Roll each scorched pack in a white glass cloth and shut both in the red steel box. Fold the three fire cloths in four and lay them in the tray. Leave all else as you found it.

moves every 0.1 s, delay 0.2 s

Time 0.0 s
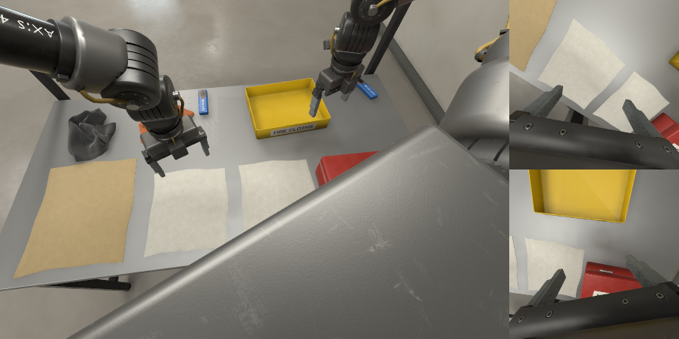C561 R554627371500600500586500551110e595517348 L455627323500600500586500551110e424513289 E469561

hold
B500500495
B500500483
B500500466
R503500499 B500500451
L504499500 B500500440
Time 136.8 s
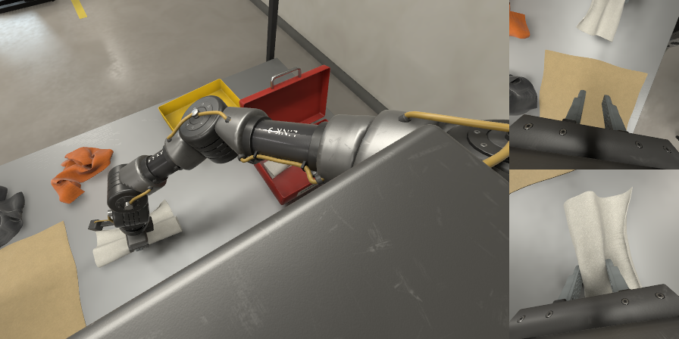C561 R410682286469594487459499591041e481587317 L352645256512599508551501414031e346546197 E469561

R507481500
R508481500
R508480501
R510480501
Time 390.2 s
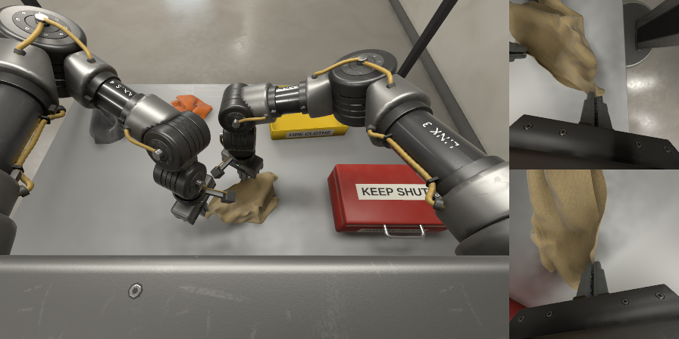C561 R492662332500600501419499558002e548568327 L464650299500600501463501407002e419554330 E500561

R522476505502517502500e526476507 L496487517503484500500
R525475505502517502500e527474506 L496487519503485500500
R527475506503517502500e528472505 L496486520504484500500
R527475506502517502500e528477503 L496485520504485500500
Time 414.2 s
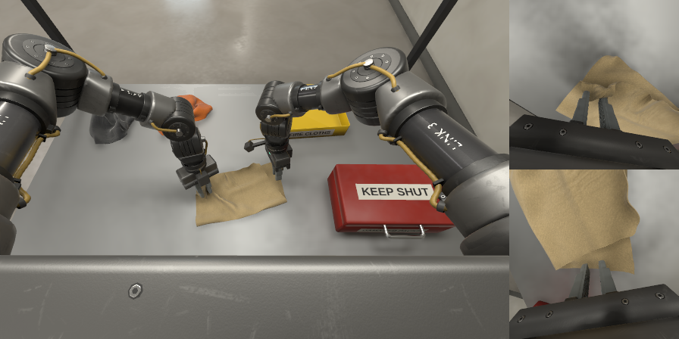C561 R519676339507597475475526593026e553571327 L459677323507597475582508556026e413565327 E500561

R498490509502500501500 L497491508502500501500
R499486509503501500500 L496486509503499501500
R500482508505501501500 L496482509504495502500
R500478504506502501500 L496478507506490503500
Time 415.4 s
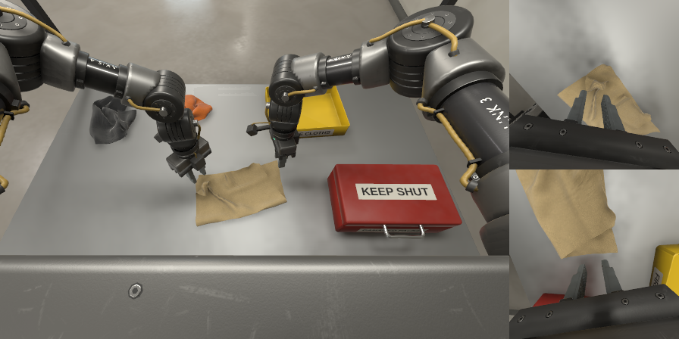C561 R520658342502599490479510597028e566557330 L456658329502599490565506576028e408551328 E500561

hold
R500500497501499501500 L500500496500498500500
R500500493 L500500492501495500500
R500501487503497501500 L499500486502490501500
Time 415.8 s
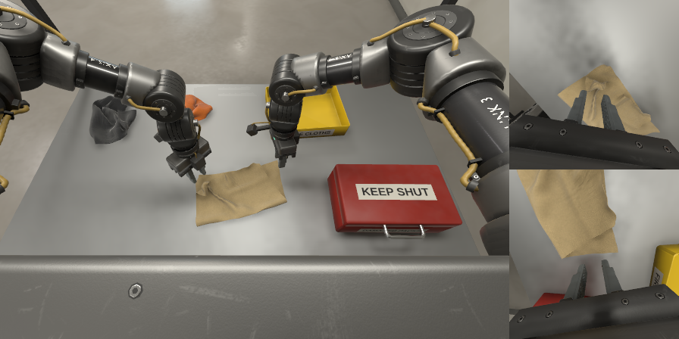C561 R520658342502599490479510597028e566557330 L456658329502599490565506576028e408551327 E500561

R500501482504496501500 L499501481503487501500
R499502478505495501500e505499500 L499502478503485501500
R499503478505495501503 L499503477503484501503
R499504479504495501500 L499504478503483502500
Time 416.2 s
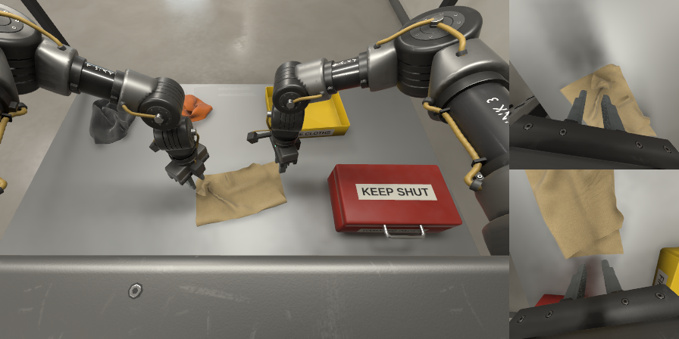C561 R520659336501600495474505596028e570557330 L456659322502600494551504586028e405553327 E500561

R500505481504495502504 L499505479503483502504
R500506482504495502500 L500506479503483502500
R500506483505495502500 L500506480502484501500
R500507483 L500507481502484501500
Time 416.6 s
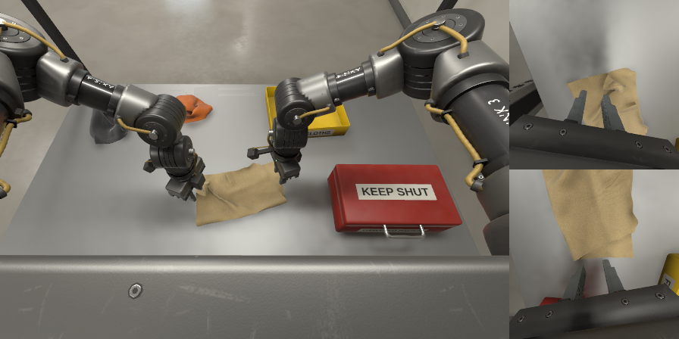C561 R520660329500600501468499595032e571558330 L456660314501600498533502595028e406556326 E500561

R500509484502498500500 L500509482503483501500e509513501
R500513485501499500500 L501513483503483500500e510514501
R500516485 L502517484502483500500e511518500
R500519486 L503519485502484500500e509523498
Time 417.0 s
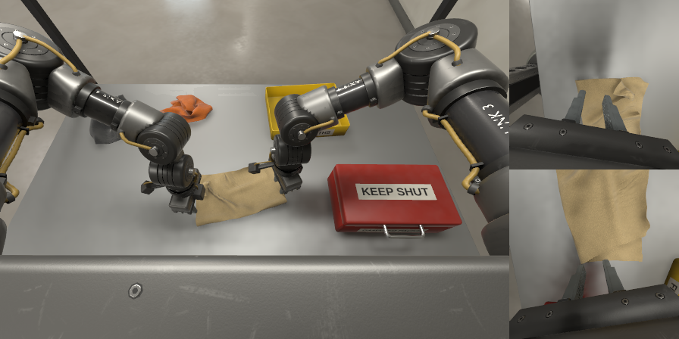C561 R520664322498600505464495593032e571562329 L456664306500600502507498600032e409562327 E500561

R500519488 L504519487502485500500e506528495
R500516492 L503516490502489500500e502525495
R500511494 L501511494502493500500e499520495
L500505497501496500500e498512496
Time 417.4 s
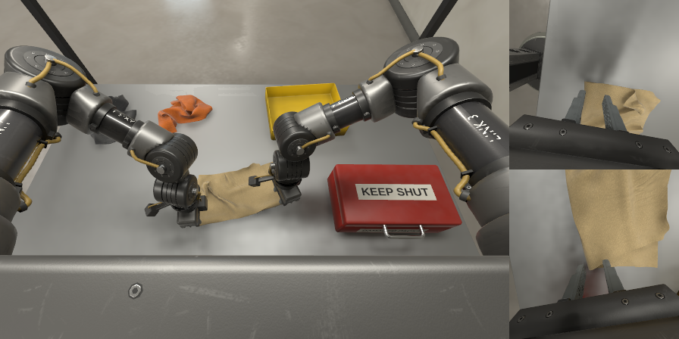C561 R520672317498600505464495593032e570569328 L457672301499600505487495599032e411572325 E500561

R500502499
hold
hold
hold
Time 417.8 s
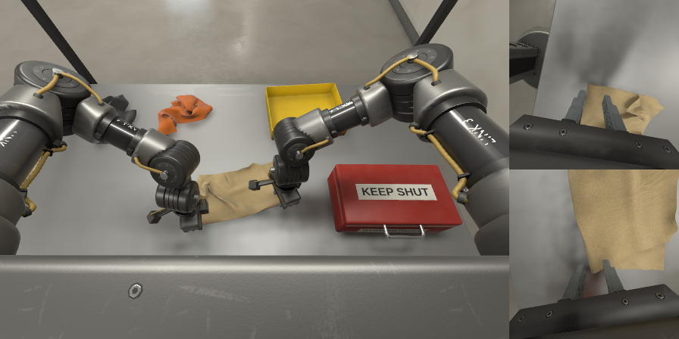C561 R520673316498600505464495593032e570570328 L457673300499600505484495599032e411574324 E500561

R500501500 L501502500
R500504500 L501505499
R500508499 L501508499
R500511499 L501511499
R500511499 L501511499
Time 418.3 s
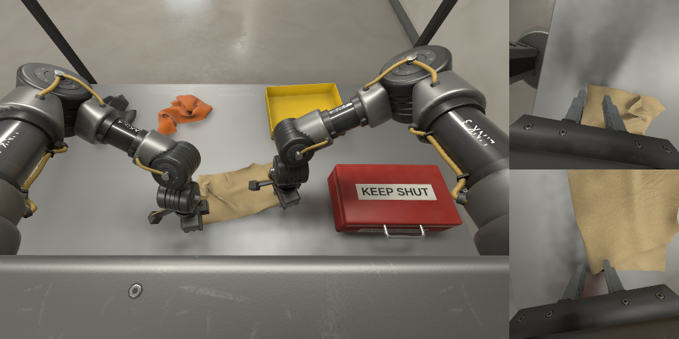C561 R520674316498600505464495593032e570571328 L457675300499600505484495599032e411576324 E500561

R501511500 L501510499
R501509500 L501508500
R500507500 L501507500
R500505500 L500506500
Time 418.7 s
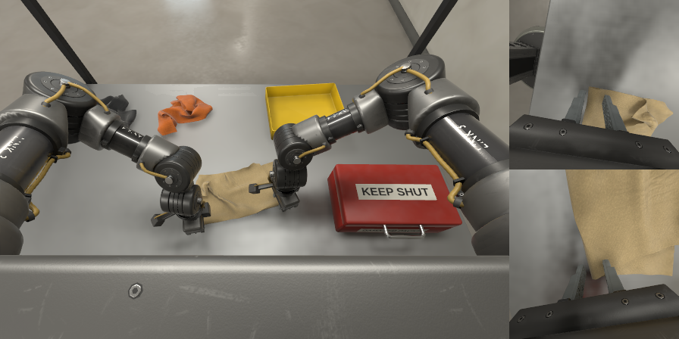C561 R520679316498600505464495593032e570574327 L458679300499600505484495599032e411579323 E500561

R500504500 L500505500
R500503500
L500501499
hold
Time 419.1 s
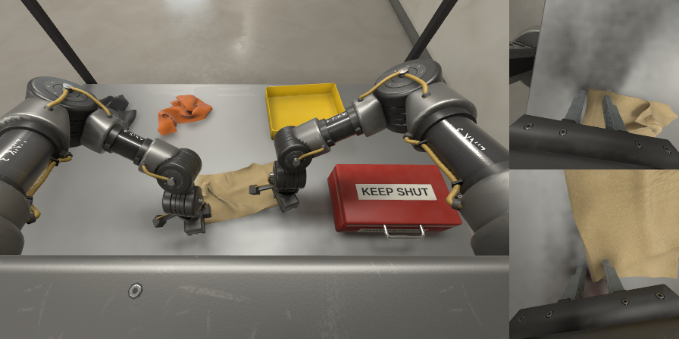C561 R520680316498600505464495593032e569576326 L458681300499600505484495599032e411581322 E500561

hold
L500501500
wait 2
R500501500500500500495 L500501501500500500495
R499501501500500500491 L500501502500500500491
R499500502 L499501502
R499500503500500500487 L499501503500500500488
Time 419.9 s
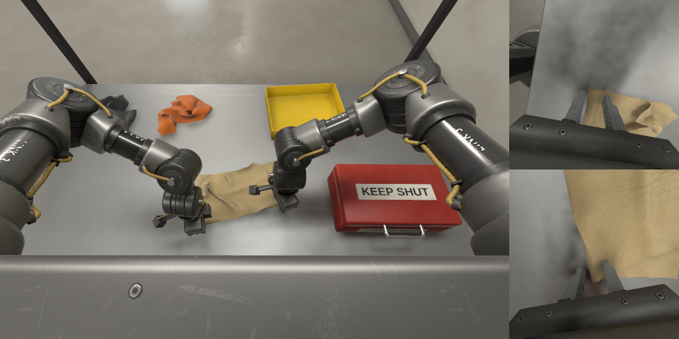C561 R520681316498600505464495593031e569576326 L458681300499600506484494599030e411581322 E500561

R499500503e497497501 L499501503
R499501503500500500496 L499501503500500500494
L499501503
R499500502500500500493 L499501503499500500493
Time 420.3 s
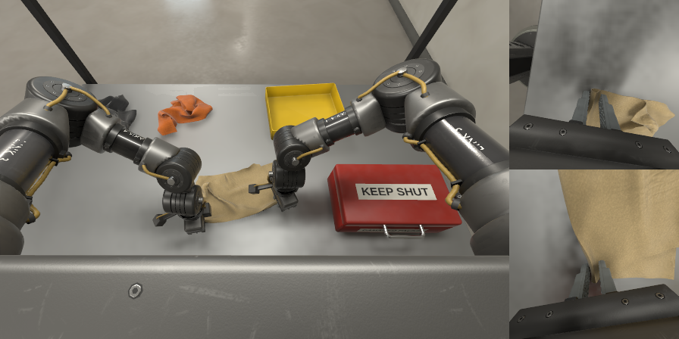C561 R519680317498600505464494593014e568575327 L457680301499600506484494599014e410580322 E500561

R499500503500500500493 L499501504499500500493
R499501504 L498502504
R499501504
R500501503500500500495 L498501502500500500495
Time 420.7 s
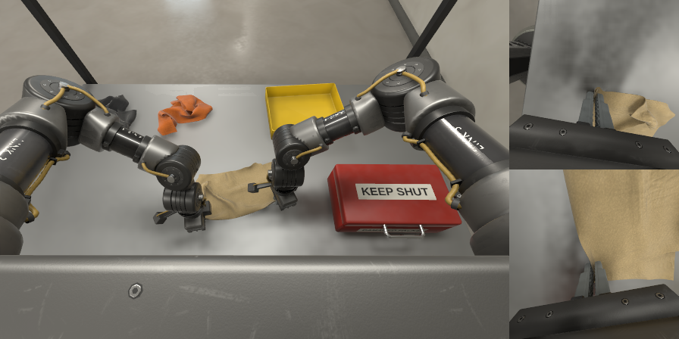C561 R519680318498600505464494593005e568575327 L458680303499600505484495599005e409580322 E500561

hold
L499501500
hold
hold
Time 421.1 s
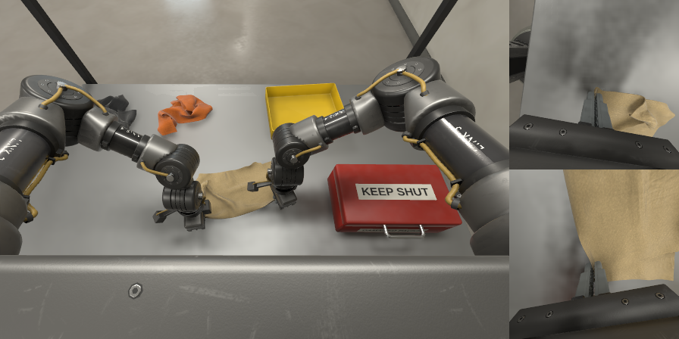C561 R518680319498600505464494593003e568575327 L457680303500600505484495599003e409580322 E500561

hold
R501499500499501499500 L499499500500499501500
R501497500499502499500 L499497500499498500500
R501492501498505499500 L499492500498496500500
R501488501497506499500 L499488500497495500500
R500483502497507499500 L500483501497494500500
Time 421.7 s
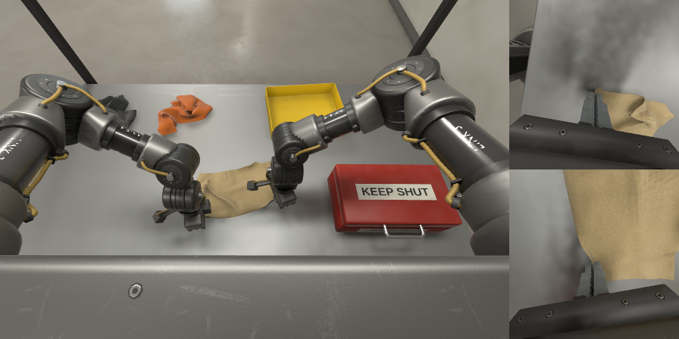C561 R518679319498600504466496594002e568574327 L457679303500600505482495598003e409579322 E500561

R500479502498506499500 L500479503498495499500
R499474504500504500500 L500474505499497500500
R499470506501502500500 L499470506501499500500
R498466508502501500500e501472505 L499466508502499501500e502469509
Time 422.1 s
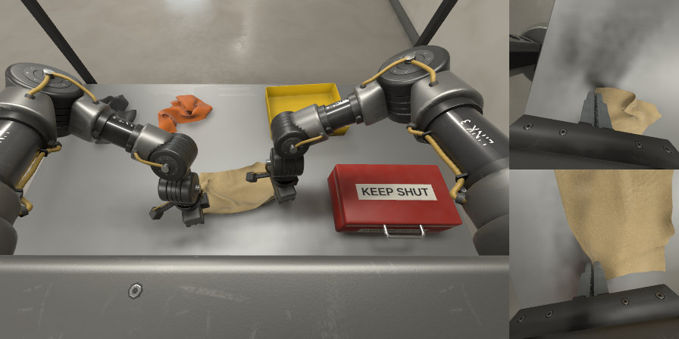C561 R519671320500600501474499597002e569569328 L457671304500600501475499597003e407572324 E500561

R499464508502500500500e501469505 L498464508502499501500e503465508
R498462507502500501500e502467504 L498462507502500501500
R499462505502500501500 L499462505502500501500
R499463503 L499463503502500501500
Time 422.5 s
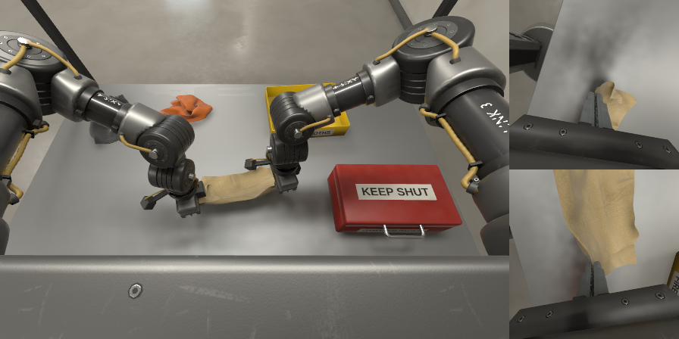C561 R518657323499600504475496597002e570557330 L456657307499600504475496597003e408559327 E500561

R500464500502500500500 L500464501
R501464499 L501465498501500501500
R501464497502500500500 L501465497501500501500e510465501
R502466496 L502466495502500500500e513456500
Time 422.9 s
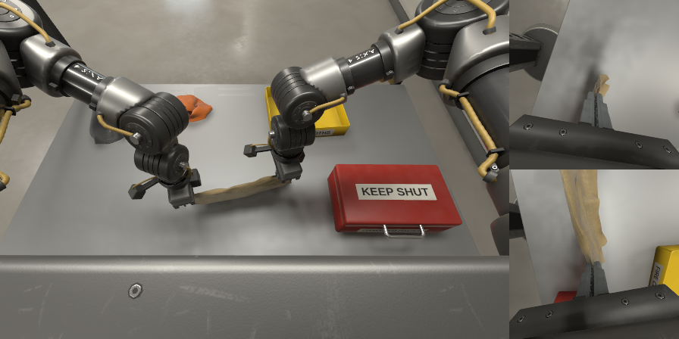C561 R518642323498600507475493596002e571546330 L456643307498600506475493597003e410546328 E500561

R502469495501500501500 L502468495e513455497
R502476495 L502475495501500500500
R501484496 L501484496
R500492498 L500492498
